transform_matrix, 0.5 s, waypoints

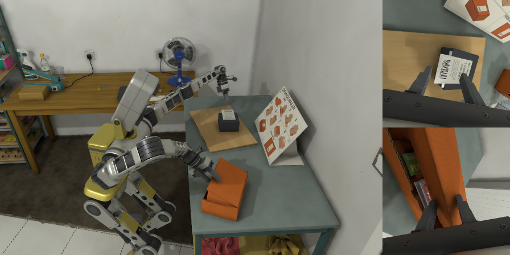R 471 -11 125, 72 -3 -69, 69 -5 73, 39. L 403 662 141, 36 -34 -87, 28 -85 44, 57. Base. Camera 633 -968 1131, -22 78 -59, 96 28 0
right matrix: 0.062 0.686 0.725 0.471 0.998 -0.054 -0.034 -0.011 0.016 0.725 -0.688 0.125; gripper: 0.039
left matrix: 0.890 0.279 0.360 0.403 0.403 -0.851 -0.336 0.662 0.213 0.445 -0.870 0.141; gripper: 0.057
base: 0.000 0.000 0.000

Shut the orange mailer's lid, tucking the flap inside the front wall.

right matrix: 0.052 0.770 0.636 0.468 0.999 -0.041 -0.032 -0.010 0.002 0.637 -0.771 0.119; gripper: 0.055
left matrix: 0.891 0.279 0.359 0.403 0.401 -0.853 -0.335 0.662 0.212 0.442 -0.871 0.141
